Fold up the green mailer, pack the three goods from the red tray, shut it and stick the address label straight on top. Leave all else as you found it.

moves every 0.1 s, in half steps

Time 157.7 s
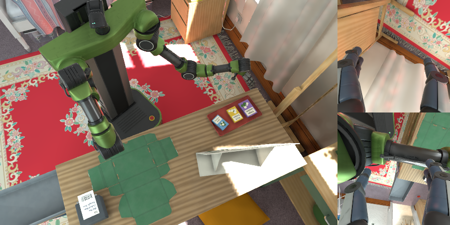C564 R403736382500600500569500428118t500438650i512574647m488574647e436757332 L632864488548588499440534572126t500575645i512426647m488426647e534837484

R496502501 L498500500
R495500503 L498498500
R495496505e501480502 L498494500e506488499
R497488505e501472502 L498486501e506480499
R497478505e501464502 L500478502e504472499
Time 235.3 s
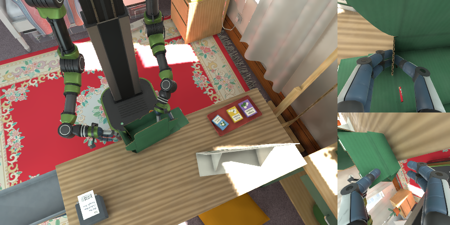C564 R428813363572569504431572505057t500462645i512537646m488536647e377761441 L499824380528563427406503467000t500506644i512492646m488492647e478762504

R531492534491530512500t500498500m500501500
R528494531489532512500
R518496521490522508500
hold
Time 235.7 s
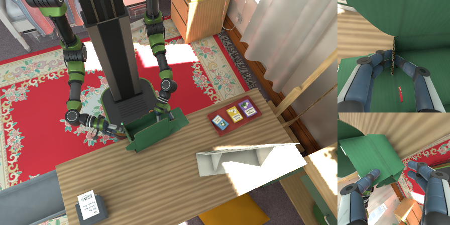C564 R432812367567573489428568513058t500462645i512537646m488537647e378763458 L499824380528563427406503467000t500506644i512492646m488492647e478763504

hold
R498504500t500498501
hold
hold
L498520500
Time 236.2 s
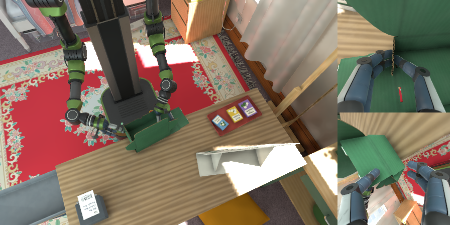C564 R432812367567573488428568513059t500461646i512537646m488537647e378763459 L499824379528563427406503467000t500506644i512492646m488492647e478763504

R500506500504498499500t500496500i500503500m500503500
R503510503518484492500
R505512503532470485500t500493500i500505500m500505500
R507516504540458481500t500493500i500504500m500504500
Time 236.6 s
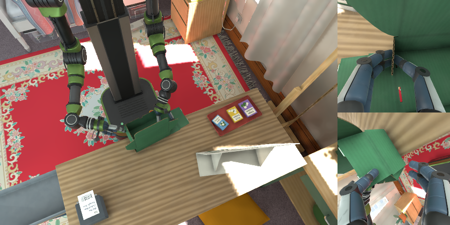C564 R433812368571570503430570513066t500458646i512540647m488540647e378763454 L499824380528563427406503467000t500505644i512491646m488492647e478763504

R507516504540456479500t500492500i500505500m500505500
R509518504532458479500t500492500i500504500m500504500
R513518505519462480500
R517518506509470480500 L498520500
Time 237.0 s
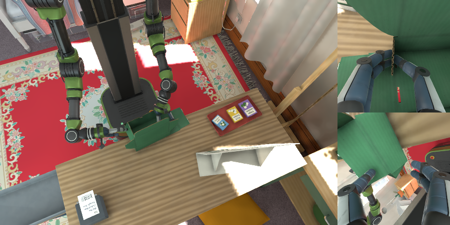C564 R435815370575558531437577510076t500451646i512545647m488544647e379760433 L499824379528563427406503467000t500505644i512491646m488492647e478762504

R521516507505478481500t500498499
R516512504t500499499
R508510502499494494500t500500499
Rt500501500
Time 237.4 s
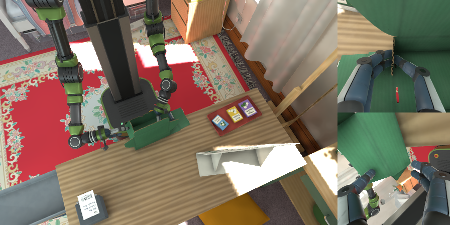C564 R438816371577552537442581506076t500452645i512545647m488545647e380757423 L499824379528563427406503467000t500505644i512491646m488492647e478762504

R500506498
Rt500501501
Rt500501501
R501504502501514504500
R505502514504536509500
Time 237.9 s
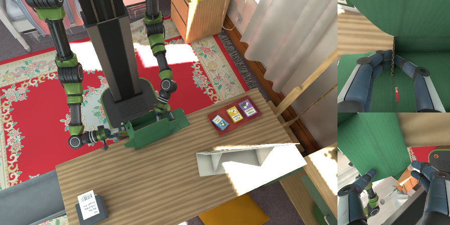C564 R438816371577552537442581507074t500454645i512545647m488545647e380757424 L499824379528563427406503467000t500505644i512491646m488492647e478762504

R507500524505558514500
R507494532505568515500t500500501
R505492532503572515500t500501500
R506492528500572516500i500499500m500499500
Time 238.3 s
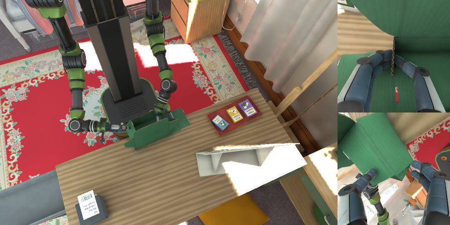C564 R439815375581558511442576529073t500454646i512545647m488545647e378762452 L499824379528563427406503467000t500505644i512491646m488492647e478763504

R507494524495570519500t500502500i500498500m500498500
R507494520488568524500t500508500i500493500m500493500
R506494516482562524500t500515498i500487499m500487499 L498522500
R505494514478554524500t500525495i500481497m500481497
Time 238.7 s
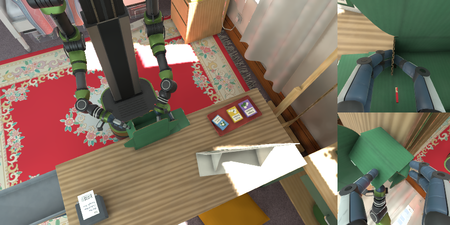C564 R441814377571567478448571547062t500460645i512538646m488539646e373760476 L499824379528563427406503467000t500505644i512492646m488492647e478762504

R504498509477540519500t500517497i500487498m500487498
R503500505476526515500t500497501i500503501m500502501
R504504501475514510500t500489503m500508502
R505506497473506508500t500491504i500504502m500504502
